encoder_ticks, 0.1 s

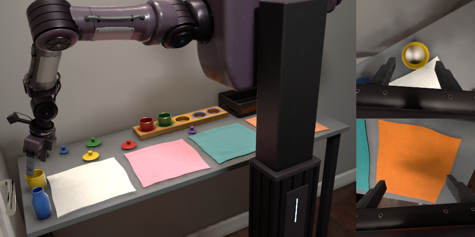R joints 19 106 -44 139 -61 -6 116, 260 -341 154, 1 5 -100, 22 -97 -5, 110. L joints 42 104 -82 100 -38 -12 143, 313 621 91, 20 28 -94, 82 -57 0, 72. Torso joints 800. Base. Camera -757 625 646, 83 -39 -41, -45 -89 -7
2265,3252,1546,3630,1359,1984,3364,110,2526,3230,1119,3190,1614,1908,3676,72,800,0,0,2048

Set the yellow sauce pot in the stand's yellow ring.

2265,3252,1546,3630,1359,1984,3364,110,2511,3187,1103,3138,1646,1911,3664,72,800,0,0,2048
